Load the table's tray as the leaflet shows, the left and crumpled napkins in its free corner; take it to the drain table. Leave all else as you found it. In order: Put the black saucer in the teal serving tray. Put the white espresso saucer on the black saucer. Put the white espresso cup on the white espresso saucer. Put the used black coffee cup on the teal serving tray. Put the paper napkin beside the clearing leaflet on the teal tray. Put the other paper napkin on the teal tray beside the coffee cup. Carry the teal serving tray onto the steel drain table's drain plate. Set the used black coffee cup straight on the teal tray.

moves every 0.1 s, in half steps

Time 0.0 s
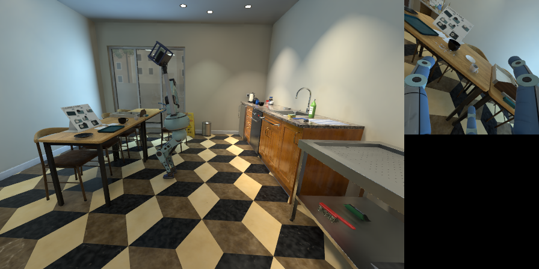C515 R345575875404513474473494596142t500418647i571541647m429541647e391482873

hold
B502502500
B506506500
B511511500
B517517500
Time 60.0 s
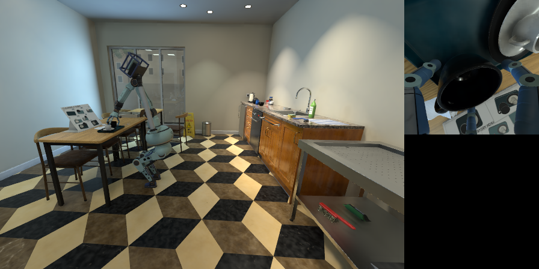C515 R232607741467591474430458442123t500430646i560534647m440534647e313487752

Rt500501500
hold
hold
R504482502
R505464503
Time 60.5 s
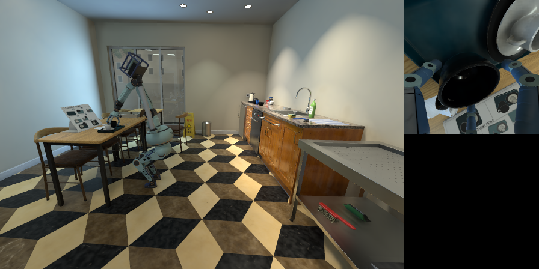C515 R233604741467591474431458442122t500431646i560534647m440534647e315486752

R508450506
R508444506
R505438506499502498500
R498436504499508496500
R473446502498518491500
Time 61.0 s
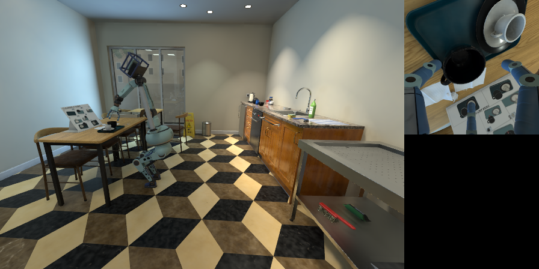C515 R233588743468591475427459445122t500431646i560534647m440534647e326483751

R443458502498528489500t500506500i495498500m505498500
R422478501498534486500t500512500i490495500m510495500
R416488501497534484500i490494500m510495500
R413494501495534485500t500508500i490494500m510494500
R412498502497536487500t500504500i490494500m510494500
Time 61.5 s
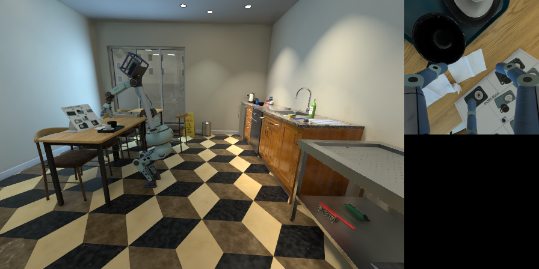C515 R215583743474594481411469468099t500442646i550529647m450529647e311488752

R413500501498536489500t500504500i492495500m508495500
R421500500498534489500t500505500i496498500m504498500
R430500502498536489500t500507500i497498500m503498500
R442500503498536489500t500499500i496498499m504497499
R454500502498536489500t500505500i488493498m512493498
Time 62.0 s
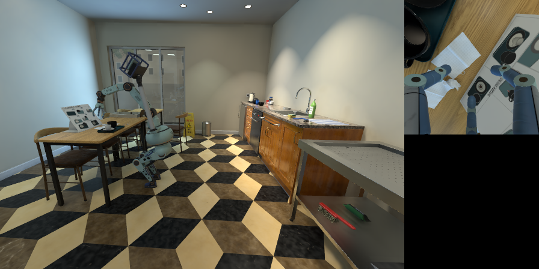C515 R195583743481597487402481501082t500449647i542524647m458524647e291500751

R466500503499534490500t500503500i497498500m503498500
R477500504502536490500t500511499i492495499m508495499
R488500505502536490500t500501500i506503501m494504501
R500498506502536490500
R510500505502536490500i507504501
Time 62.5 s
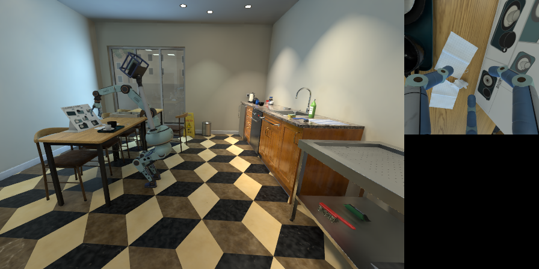C515 R190583745487599493406491533074t500454646i538522646m462522647e284506750

R517502504502536490500
R522504504502536490500
R524510506502536490500
R524520506502534490500
R522542504502534490500
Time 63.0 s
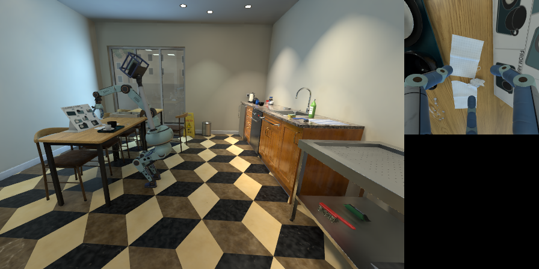C515 R196587746496600498424498565080t500452647i542524647m459524647e284506750

R520566504503532492500
R511586504503522495500
R504594502502512496500
R500582500500506497500
R500564500500504500500
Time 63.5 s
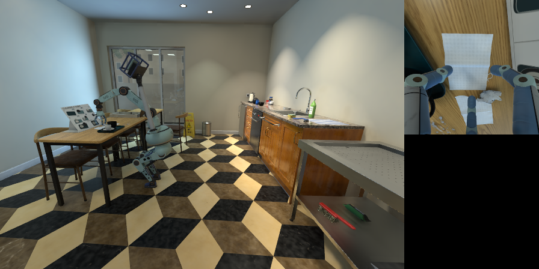C515 R198609747501600500435501576080t500452647i542524647m459524647e279511749

R500546500
R500534500
R500520500
hold
hold
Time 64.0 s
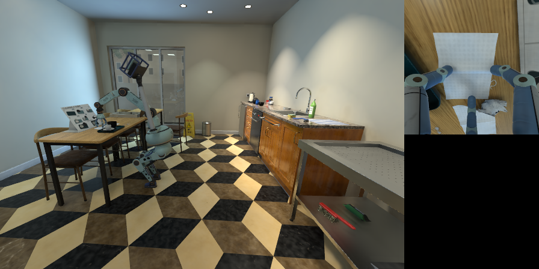C515 R198615747500600500435500576080t500452647i542524647m459524647e277514749

hold
hold
R505502496
R511504488
R511504488
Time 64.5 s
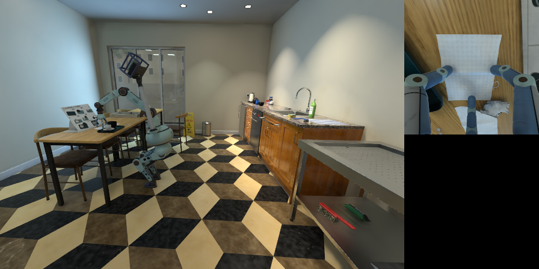C515 R200616745500600500435500576080t500452647i542524647m459524647e277513749

R505504493
R500504497
R500504500
R500506500
R500506500
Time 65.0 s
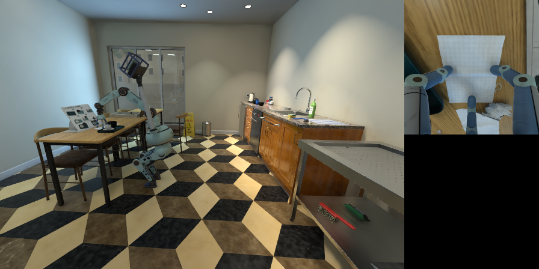C515 R200617745500600500435500576079t500452647i541524647m459524647e277513748

R500506500t500512500i490494500m510494500
Ri489494500
Rt500512500m510494500
Rt500512500i489494500m510494500
Rt500504499i496498499m504497499
